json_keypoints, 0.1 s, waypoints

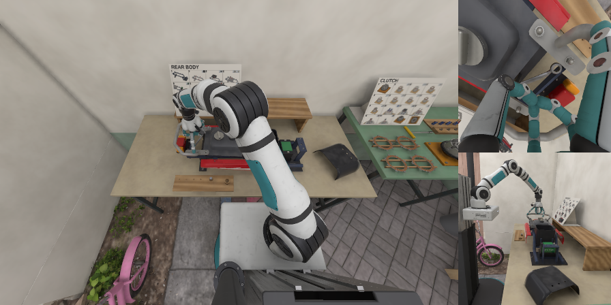R 566 378 229, 4 -2 -100, 25 97 -1, 0, tips 0 -7 124, 112 -36 129, 7 6 126, -5 5 125, -56 -19 147. Base. Head 0 57. Camera 12 189 906, 54 0 -84, 0 -100 0
{"arm": {"points": [561.3, 381.2, 348.9, 563.7, 368.7, 229.1, 568.7, 388.0, 228.9], "thumb": [0.0, -6.7, 123.9], "index": [111.7, -35.9, 129.3], "middle": [7.0, 5.6, 125.5], "ring": [-5.1, 5.1, 125.0], "little": [-56.5, -18.7, 147.0]}, "base": [0.0, 0.0, 0.000], "head": [0.001, 0.996]}

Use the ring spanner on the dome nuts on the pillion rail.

{"arm": {"points": [580.5, 362.5, 346.6, 588.4, 346.6, 227.5, 597.2, 364.5, 227.3], "thumb": [0.0, 0.2, 116.8], "index": [111.7, -35.8, 129.3], "middle": [1.0, -0.4, 118.6], "ring": [-0.8, 0.6, 119.8], "little": [-56.5, -18.2, 147.3]}, "base": [-0.2, -0.4, 0.000], "head": [-0.006, 1.000]}
